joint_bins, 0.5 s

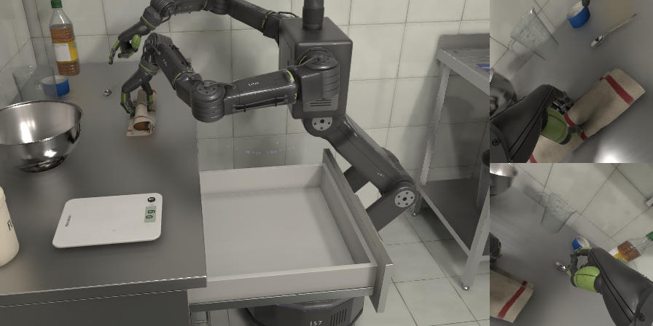R joints 109 42 -95 93 -109 68 -122, 603 -176 1026, 11 6 -99, 99 -1 11, 0, tips 33 78 94, 29 109 121, 5 40 64, -9 38 59, -22 37 54. L joints 84 13 -72 82 55 -90 57, 564 1 932, -12 2 -99, -99 10 12, 32, tips 17 -23 125, 21 -70 126, 4 -68 125, -13 -67 122, -28 -64 109. Torso joints 334. Base. Camera 379 1450 1572, -9 -86 -51, -99 10 -1

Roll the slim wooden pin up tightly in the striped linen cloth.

122 91 139 69 193 165 96 0 128 128 128 128 128 128 128 128 128 128 128 128 128 128 128 126 132 129 143 128 122 137 45 128 128 128 128 128 128 128 128 128 128 128 128 128 128 128 128 128 128 128
